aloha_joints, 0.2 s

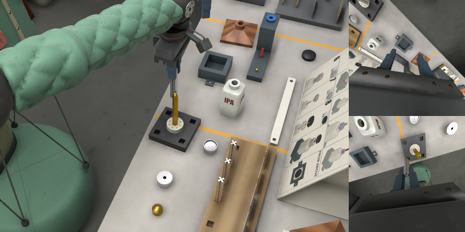R joints 130 28 -116 116 -61 71 82, 625 -5 983, 1 0 -100, -11 -99 0, 13. L joints 113 50 -92 117 -70 97 -86, 642 185 1042, 0 0 -100, -44 90 0, 56. Torso joints 482. Camera 886 -811 1873, -19 59 -78, 95 31 0
[1.981, 0.865, -1.606, 2.043, -1.219, 1.690, -1.494, 0.51, 2.265, 0.481, -2.027, 2.025, -1.061, 1.245, 1.426, 0.12, 0.482]

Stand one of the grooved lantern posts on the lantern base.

[1.979, 0.866, -1.607, 2.043, -1.220, 1.689, -1.496, 0.51, 2.239, 0.477, -2.049, 2.063, -1.099, 1.209, 1.468, 0.00, 0.482]
